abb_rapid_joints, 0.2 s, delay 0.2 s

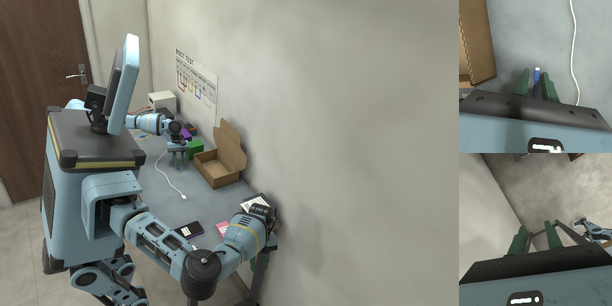R joints 95 74 -86 102 74 -95 134, 421 -501 966, -7 -26 -96, -96 27 0, 36. L joints 66 52 -57 97 85 -84 -69, 456 263 888, -9 -33 -94, -96 27 0, 24. Torso joints 479. Base. Camera -75 -969 1907, 47 67 -57, 85 -52 7
T_ROB_R: MoveAbsJ [95.4,74.2,-85.7,102.0,74.5,-95.1,133.5], vmax, fine, tool0;
T_ROB_R: g_MoveTo 36.5;
T_ROB_L: MoveAbsJ [65.6,51.9,-56.7,97.4,85.0,-84.3,-68.7], vmax, fine, tool0;
T_ROB_L: g_MoveTo 24.2;
Set_torso [478.7];
Set_base [0.0,0.0,0.0];

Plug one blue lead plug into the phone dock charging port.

T_ROB_R: MoveAbsJ [95.3,74.2,-85.7,101.9,74.5,-95.0,133.5], vmax, fine, tool0;
T_ROB_L: MoveAbsJ [63.2,53.7,-56.3,98.2,84.1,-81.4,-65.7], vmax, fine, tool0;
Set_base [0.2,0.0,0.0];
